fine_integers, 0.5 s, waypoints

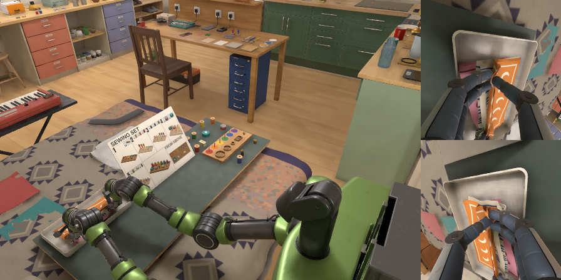R 913 -99 48, 44 0 -90, -90 2 -44, 0, tips 0 -6 144, 12 5 146, -12 5 146. L 913 93 49, 44 -1 -90, 90 -1 44, 0, tips 0 10 146, 12 -6 146, -12 -5 147. Base. Camera -6 453 1042, 47 -68 -56, -83 -56 -1
91268,-9925,4835,-19419,19908,-4493,0,0,-632,14441,1152,463,14606,-1151,522,14631,91324,9259,4870,19729,19587,4523,0,0,1019,14571,1151,-559,14632,-1152,-496,14706,0,0,0

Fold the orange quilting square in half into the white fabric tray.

90001,-9942,4614,-19930,20378,-3815,0,0,1612,13133,1151,-1365,13653,-1152,-1380,13652,90329,9255,4621,20198,20113,3831,0,0,-1520,13119,1151,1354,13623,-1151,1515,13642,2,-3,2
